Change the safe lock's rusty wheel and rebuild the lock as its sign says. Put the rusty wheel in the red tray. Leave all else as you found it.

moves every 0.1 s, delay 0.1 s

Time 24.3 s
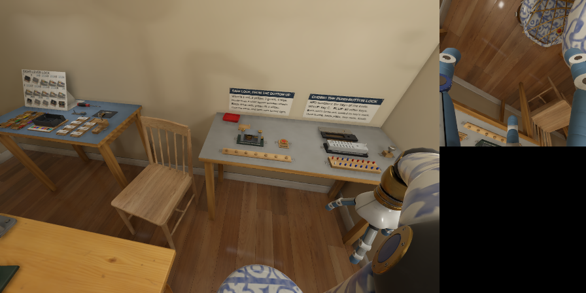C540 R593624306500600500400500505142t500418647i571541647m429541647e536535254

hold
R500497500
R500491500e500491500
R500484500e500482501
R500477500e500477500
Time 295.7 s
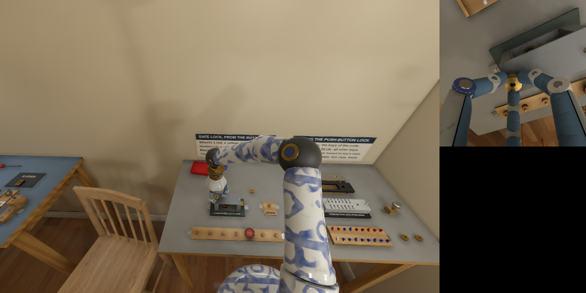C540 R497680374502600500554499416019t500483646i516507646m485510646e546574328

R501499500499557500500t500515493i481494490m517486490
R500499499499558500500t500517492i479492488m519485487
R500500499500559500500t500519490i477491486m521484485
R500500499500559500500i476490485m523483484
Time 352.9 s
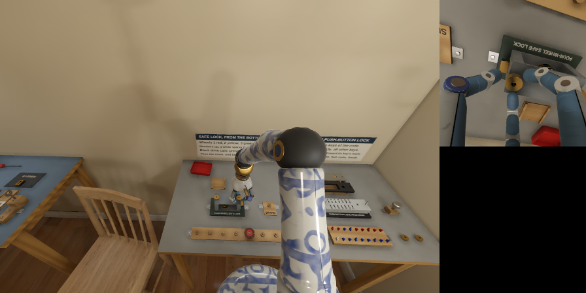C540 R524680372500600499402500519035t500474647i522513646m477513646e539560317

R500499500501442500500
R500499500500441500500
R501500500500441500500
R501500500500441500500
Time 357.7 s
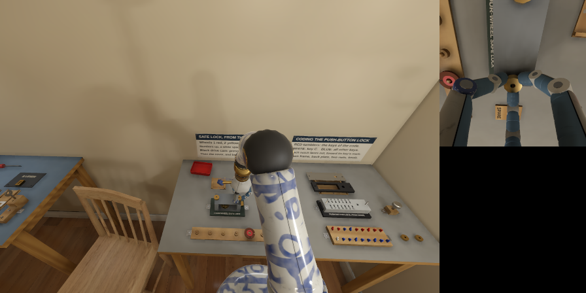C540 R523681372499600501557500582018t500484646i515508646m485509646e522560315

R501500499499557500500
R501500499499551500500
R501500498500539500500
R500500498500525499500
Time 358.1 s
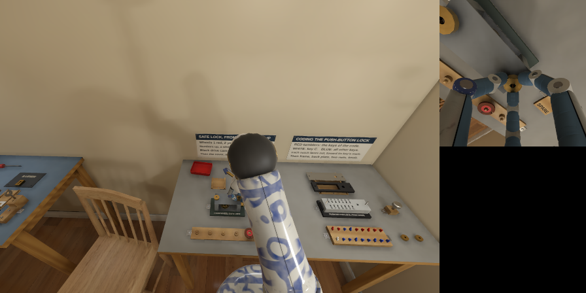C540 R523681372499600501598500520018t500484646i515508646m485509646e515561314

R500500498500511499500
hold
hold
R501500498499507500500t500522488i473488482m526481481
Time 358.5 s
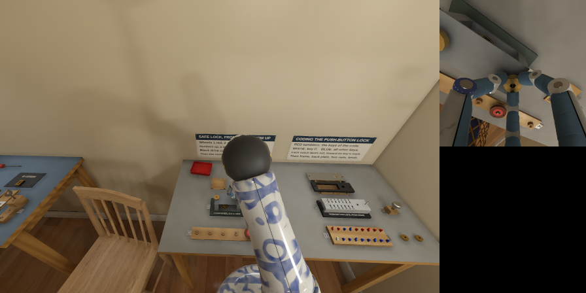C540 R523681373500600502600500503018t500484646i515508646m485509646e512562313

R501500498499516500500t500527483i467485474m532478473
R501500498500519500500t500528482i466484473m533478472
R500500498500519500500m533478471
R500500498499519500500
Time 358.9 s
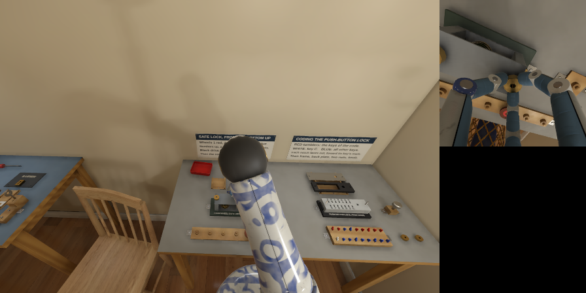C540 R523681373500600501598500481017t500484646i514508645m485509646e510562313

R501500498499520500500i466485473m533477471
R501500497500520500500
R500500497500519500500
R500500498499516500500
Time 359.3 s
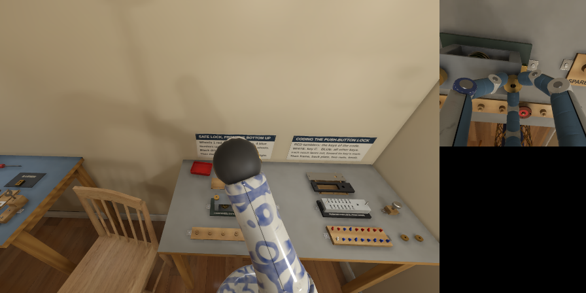C540 R523681373500600501588500453017t500484646i515508645m485509646e508563313

R500500498499514500500
R500500497500513500500
R500500497500512500500
R500500497499512500500
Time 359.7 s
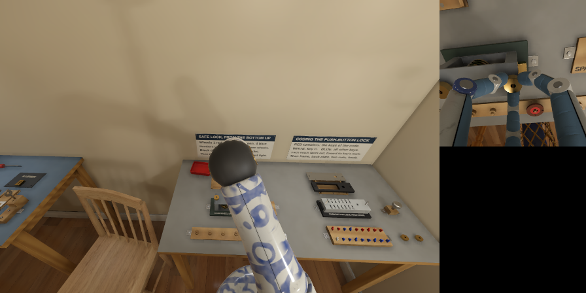C540 R523681373500600501578501437017t500484646i515508645m485510646e505564313

R500500498499513500500
R500500498500513500500i465486473
R500500497500512500500
R500500497499512500500
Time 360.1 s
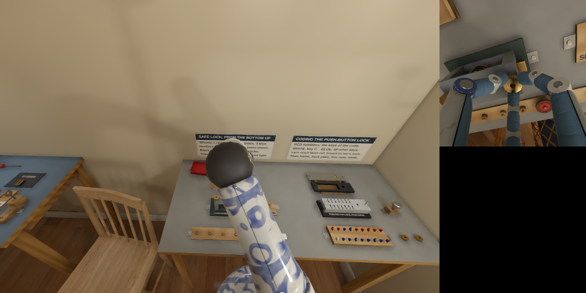C540 R523681373500600501563501422017t500484646i515507645m485510646e504565313

R500500498499513500500i464487473m532476471
R500500498499513499500e491505499
R500500497499512499500
R500500498500509500500
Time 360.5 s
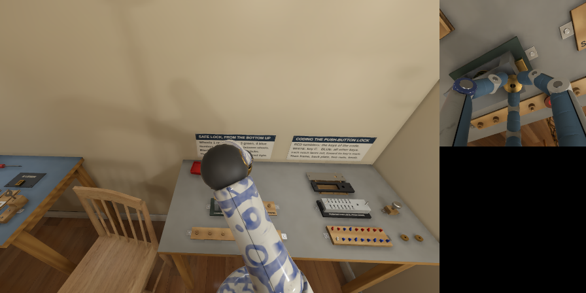C540 R524681373501600501547500412017t500484646i515507645m486510646e501567312

R500500498500506500500i463489473m531474471
R500500498500505500500
R500500498499504500500
R500500498499504500500
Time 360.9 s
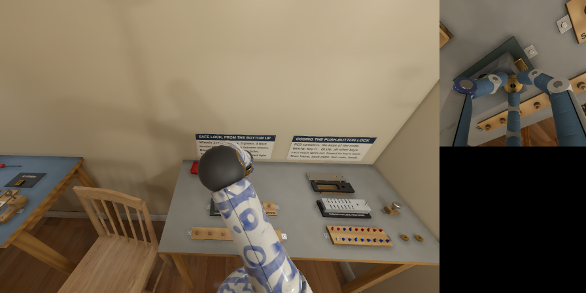C540 R524681373501600501538501408017t500484646i515507645m486510646e500567312

R500500498499504500500
R500500497500504500500
R500500498500504500500
R500500498499505500500i462490473m531473470
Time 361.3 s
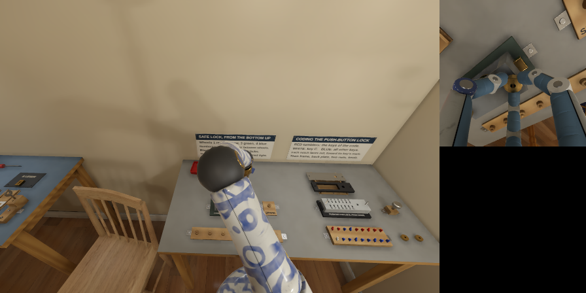C540 R523681373501600501533501406017t500484646i515507645m486510646e499568312

R500500498499505500500
R500500498500504500500
R500500498500504500500
R500500500500499500500
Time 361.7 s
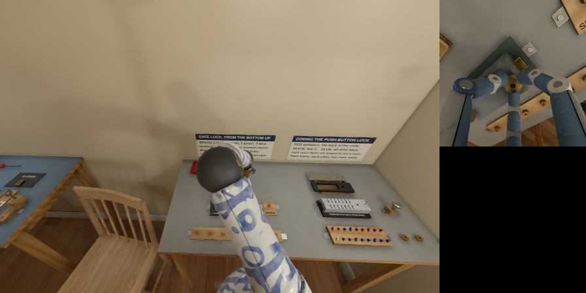C540 R524681373501600501527501404017t500484646i515507645m486510646e499568312

Ri462491473m530472471
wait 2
R500499499
Rt500516492i476494487m520484486
Rt500502499i497499499m502498499
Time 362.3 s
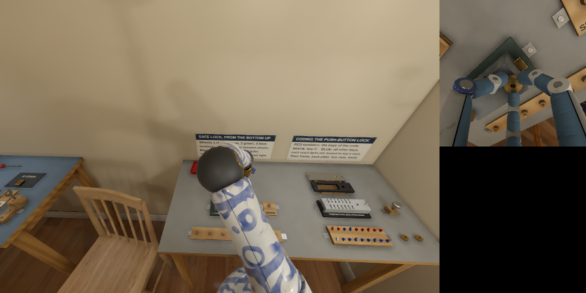C540 R524681373501600501529501404017t500484646i515507645m485510646e499568312

Rt500499500i501500500m499500500
Rt500499500i501501500m499500500
Rt500499500m498500500
Rt500498499i501502499m498501499
Rt500494500i504505500m494502500
Rt500493500i506506500
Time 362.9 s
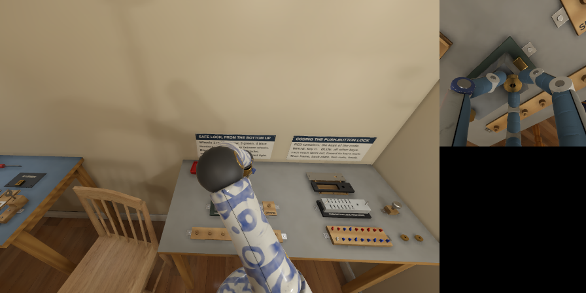C540 R524680373501600501528501404024t500481646i518508646m483512646e499568312

Ri504504501m496501501
Rt500498500
Ri500500501
hold
R500498499
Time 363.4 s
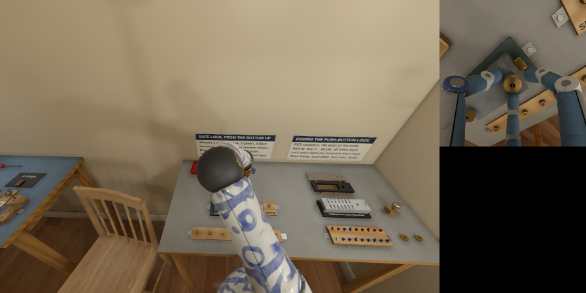C540 R524680373501600501528501404036t500474646i523513647m478514647e499568312

R501494497m500499500
R502492493500494500500
R505494487500481500500
R506496482500468500500
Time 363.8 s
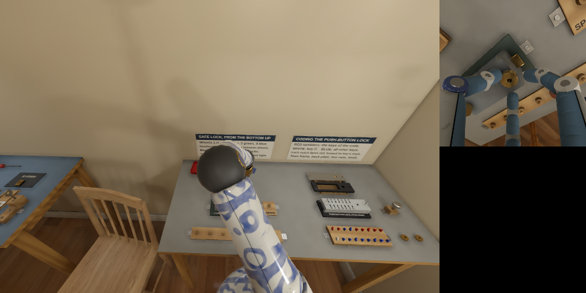C540 R524678370501600501535501406035t500474646i522513647m478513647e500566311

R507498480500459500500
R507500479500454500500
R508500478500451499500t500509498
R508499480500452499500
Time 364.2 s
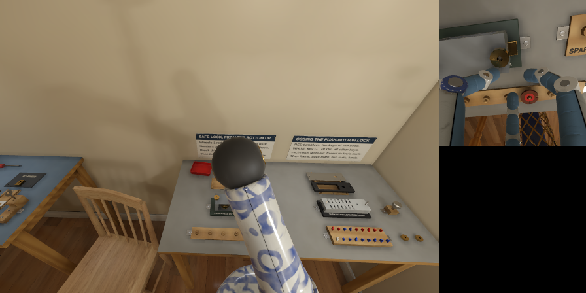C540 R527678362500600502582501443036t500473647i522513647m478513647e507558307

R507499481500451500500t500501500
R507500481500452500500
R507500480500452499500t500499500
R506501480500452499500
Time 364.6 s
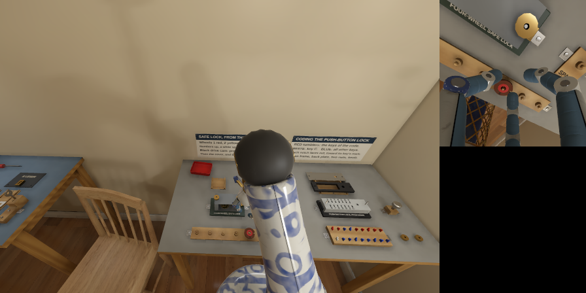C540 R530678354500600502599500511035t500475646i522513647m478513647e517552304

R506504481500452500500
R507507483499451500500
R506511485500452499500
R504515488500453499500
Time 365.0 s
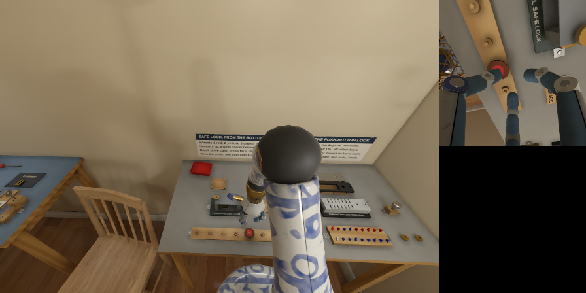C540 R532680347499600501573500568035t500474646i522513647m478513647e525549302

R503517492500453500500
R502518495500459500500
R500516498500474500500
R499511499500487500500
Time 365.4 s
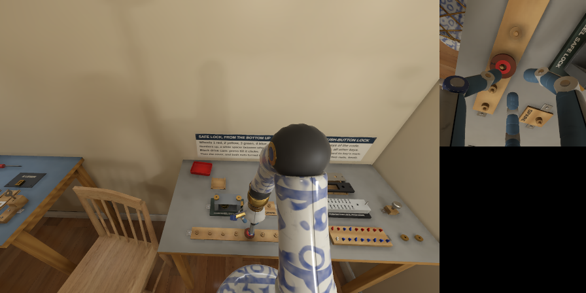C540 R533687343499600501516499599035t500474646i522513647m478513647e532551306

R500505500
hold
hold
hold
Rt500480500i496498500m504498500
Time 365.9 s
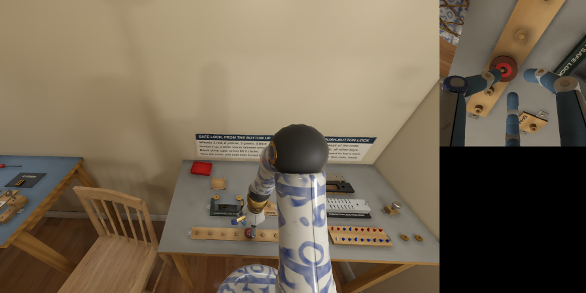C540 R533690343499600501504499600035t500474646i522513647m478513647e533553309

Rt500476502
Rt500476501
Rt500483499i498499500
hold
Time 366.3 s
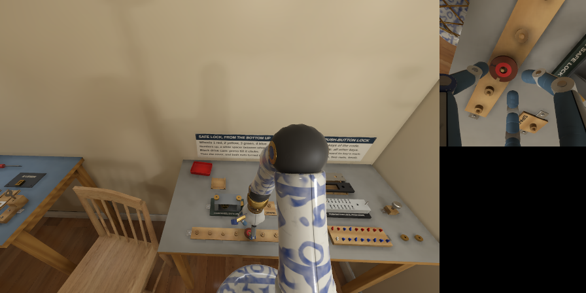C540 R533690343499600501505499600045t500452648i519511647m481511647e533553309

Rt500495499
hold
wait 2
R500503501
R499507502500500499500
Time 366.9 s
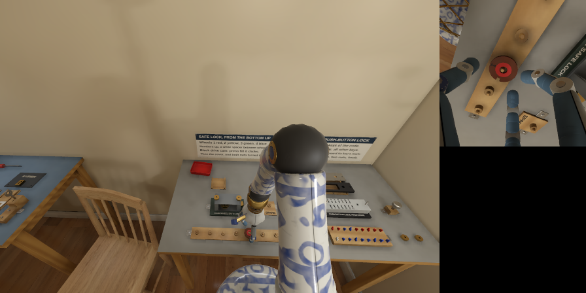C540 R533690343499600501505499600051t500442647i518511647m482511647e533553309

R499512502
R499514501499500498500
R500511501
R500507501
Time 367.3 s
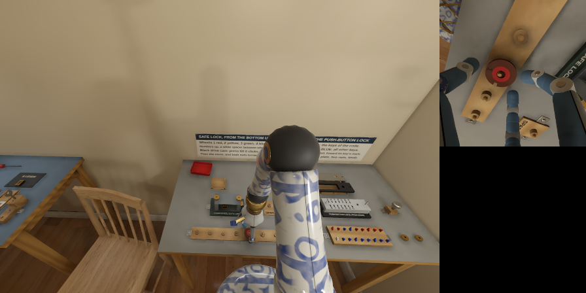C540 R533694343501600500505500600051t500442647i518511647m482511647e531556313

R500504500
hold
hold
hold
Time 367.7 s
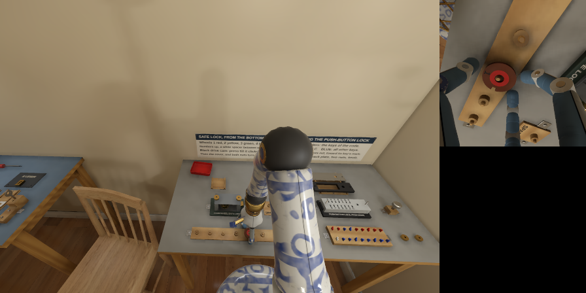C540 R533696343501600500505500600051t500442647i518511647m482511647e531558315

R501499500t500505500i497498500m502499500
R501499501t500507500i495497500m504498500
Rm504498500
Rt500505500i495497500m504497500
Rt500505500i495497500m504497500
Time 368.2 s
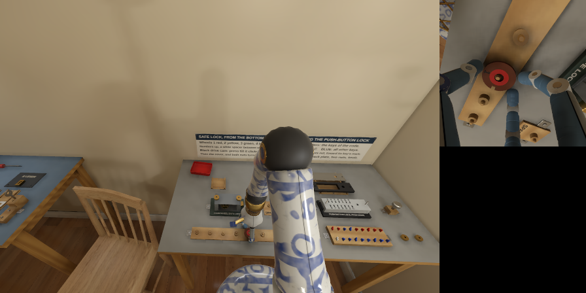C540 R533696344501600500505500600043t500447647i515509647m484509647e531558315

Rt500505500i495497500m504497500
Rt500500499i499499500m505497500
Rt500503500i496497498m503498498
Rt500507499i492495495m507496495
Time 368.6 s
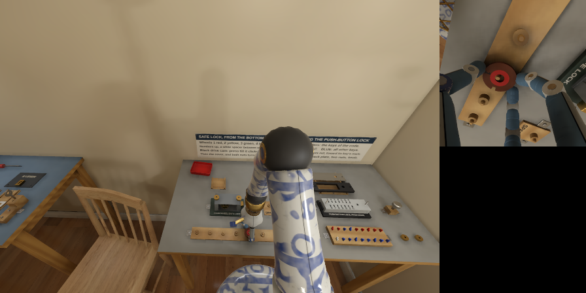C540 R533696344501600500505500600035t500450647i511507648m488507647e531558315

Rt500511499i489493493m509494494
Rt500511499
Rt500511499i493493495m506494496
Ri495493496
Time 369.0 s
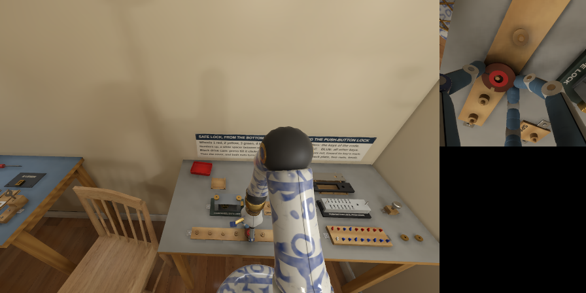C540 R533696344501600500505500600030t500451646i507506645m491506645e531558315

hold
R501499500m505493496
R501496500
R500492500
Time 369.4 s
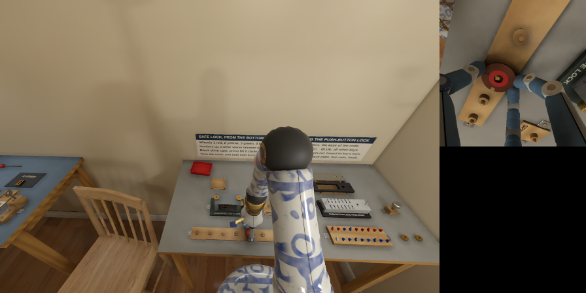C540 R533696344501600500505500600030t500451647i507505645m491506645e531558314

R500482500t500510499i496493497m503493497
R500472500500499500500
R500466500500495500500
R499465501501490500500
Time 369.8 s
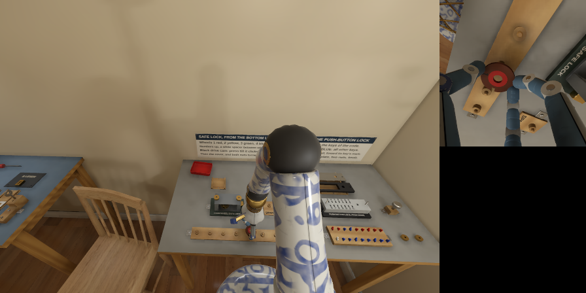C540 R533691344501600500505500600029t500451647i507505645m491506645e531553309

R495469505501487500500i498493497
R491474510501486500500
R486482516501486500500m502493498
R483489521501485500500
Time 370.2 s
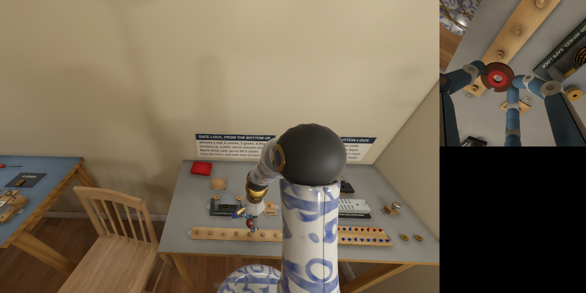C540 R531676346501600502487498599029t500450647i507504645m491505645e532546299

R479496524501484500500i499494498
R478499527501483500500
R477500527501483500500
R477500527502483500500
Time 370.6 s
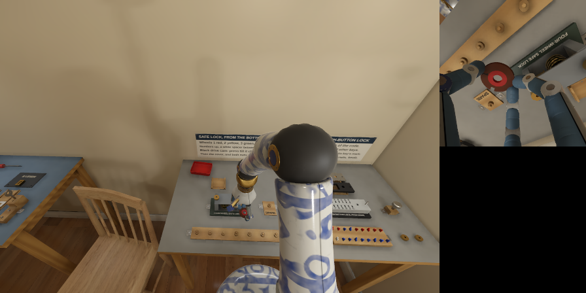C540 R523673356500600503464497593029t500450647i507504645m491505645e530548302

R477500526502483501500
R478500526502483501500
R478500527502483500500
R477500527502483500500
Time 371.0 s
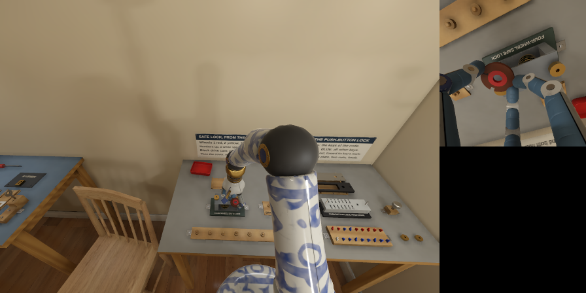C540 R515673366499600505444496583030t500450647i507504645m491505645e528553309

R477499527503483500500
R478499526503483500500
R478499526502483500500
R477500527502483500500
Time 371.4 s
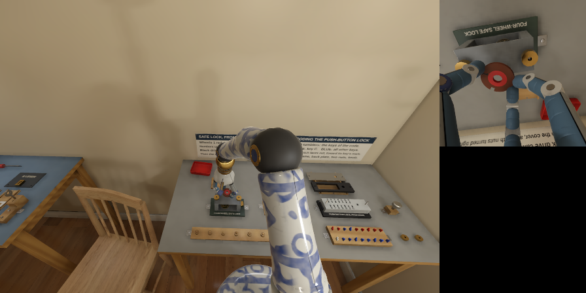C540 R504673380498600507423494563030t500450647i507504645m491505645e526559315

R478500527503483499500
R478500526503483499500
R478499526503483499500
R478500527503484500500
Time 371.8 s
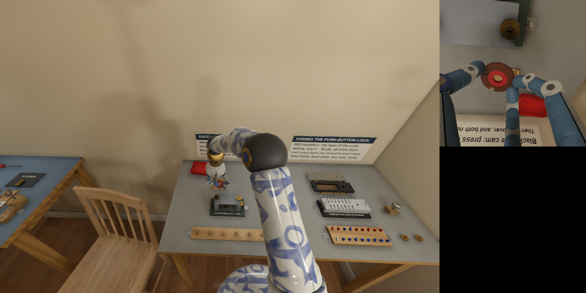C540 R496673390498600509411494544030t500450647i507504645m491505645e523567322

R477500527503484500500
R477500527502484499500
R477502527502490499500
R479505526501497500500
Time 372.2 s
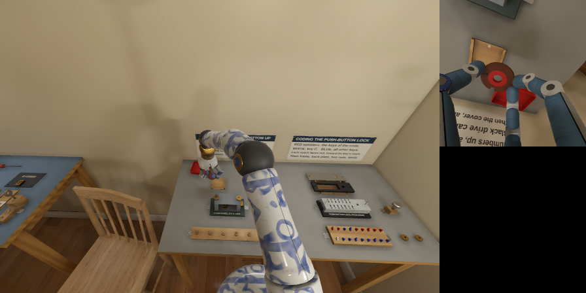C540 R486673401496599511402494521030t500450647i507504645m491505645e519578329

R483511521
R488516515
R493518509
R497515504
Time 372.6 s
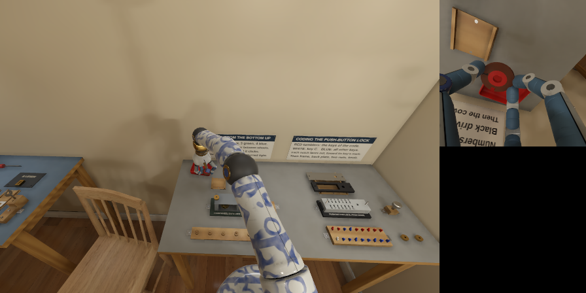C540 R477678412496599511401495515030t500450647i507504645m491505645e513594334

R499509501
hold
hold
R501499500
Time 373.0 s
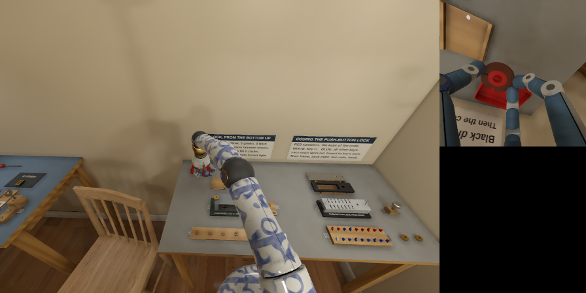C540 R476682413496599512401494515030t500450647i507504645m491505645e512597335

hold
hold
B502501500
B509503500
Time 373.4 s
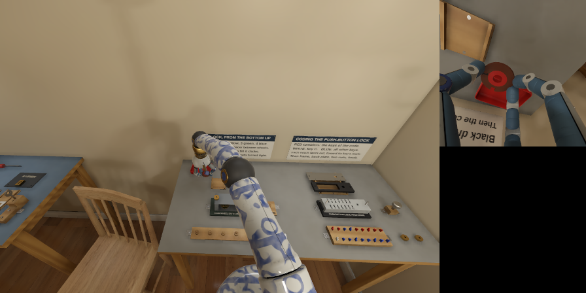C540 R477682413496599512401494515030t500450647i507504645m491505645e512597335

B518505500
B527508500
B533510500
B535511500
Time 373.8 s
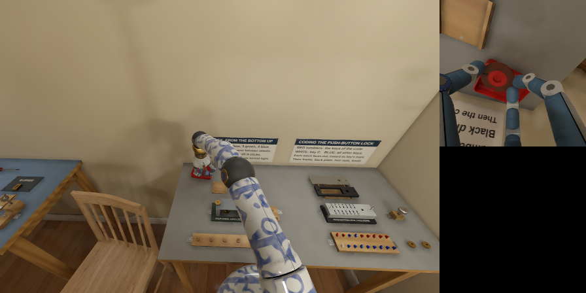C540 R477682413496599512401494515030t500450647i507504645m491505645e512597335

B534510501
B531509501
B525508500
B517506500
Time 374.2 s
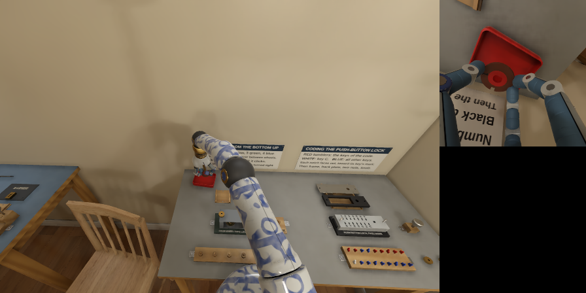C540 R477682413496599512401494515030t500450647i507504645m491505645e512597335

hold
hold
hold
hold
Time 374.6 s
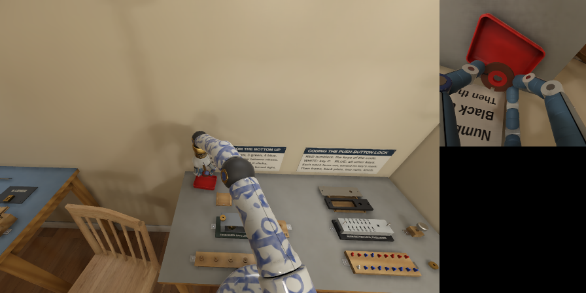C540 R477682413496599512401494515030t500450647i507504645m491505645e512597335

hold
R500504499
R499511499
R498521499499501500500
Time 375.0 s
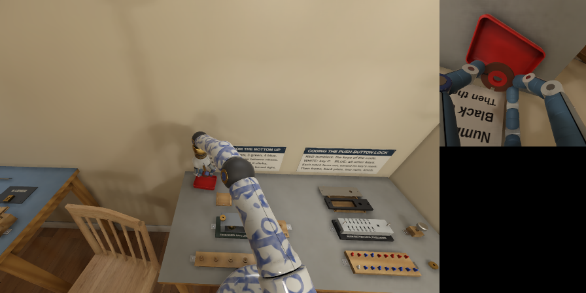C540 R477683413496599512401494515030t500450647i507504645m491505645e512597335

R498528498
R499524499
R500518499500500499500
R500513500
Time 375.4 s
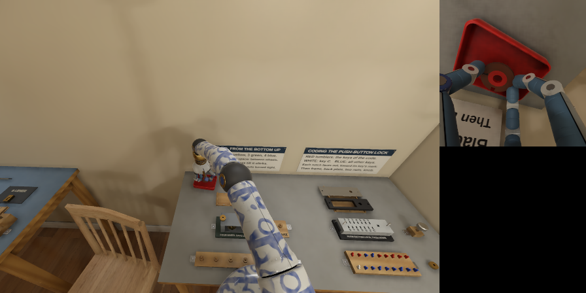C540 R476692412496599511401495516030t500450647i507504645m491505645e511603336

R500509500500500500500
R500504500
hold
hold
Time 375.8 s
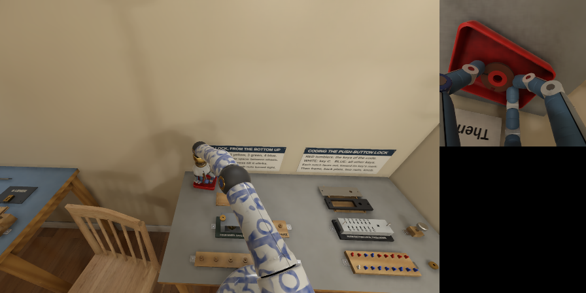C540 R476697412497599510401495516030t500450647i507504645m491505645e510607336

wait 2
R500501500
R500502500
R500502499
R500501500
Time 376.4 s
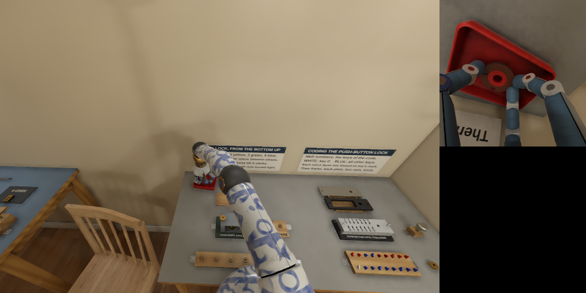C540 R476697412497599510401495516030t500450647i507504645m491505645e510607336

R500502500
R500500500
hold
hold
hold
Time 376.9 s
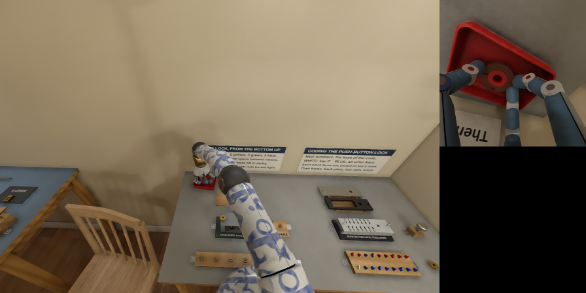C540 R476697412497599510401496516030t500450647i507504645m491505645e510607336

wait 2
Rt500500499i502501500m498500500
Rt500491500m497501500
Ri503501500
Rt500491499i502501500m497501500
Rt500492499i501500500
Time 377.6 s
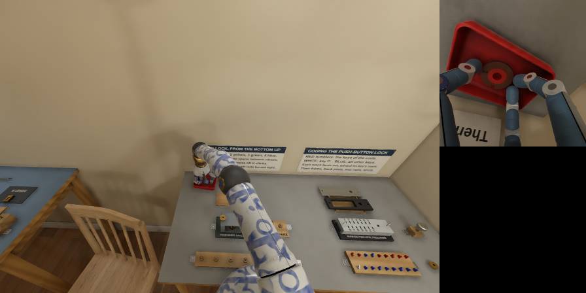C540 R476697412497599510401495516036t500444647i509505645m489506645e510607336

Rt500495500i499500500m499501500
Rt500501501m501500501
Rt500505501i498499501
Rt500507501
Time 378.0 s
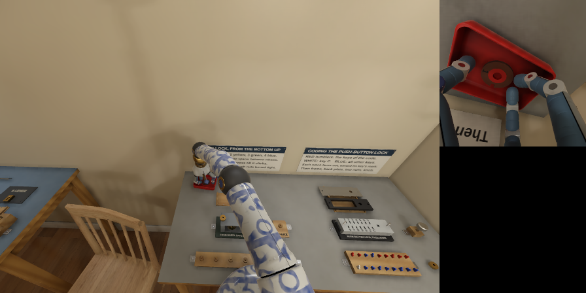C540 R476697412497599510401495516042t500438646i509505645m487507646e510607336

Rt500508500
Rt500507500i500500501
Rt500504500
R500499500t500499500
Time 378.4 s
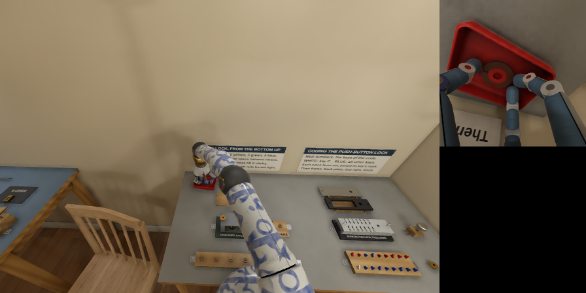C540 R476697412497599510401495516035t500446647i508505646m488506646e510607336

R500495499t500495500
R501489499t500494500
R501480499t500497500
R501475499
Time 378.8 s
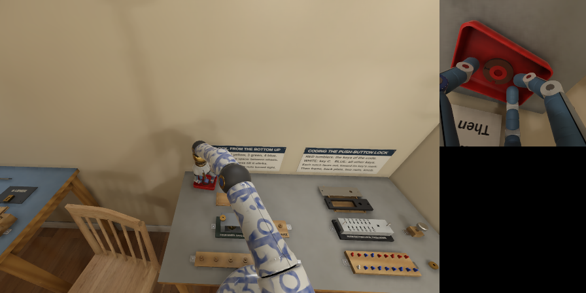C540 R476695412497599511401495516038t500442647i509505647m488506646e511605336

R501478498t500501500
R500484499
R500492499
hold
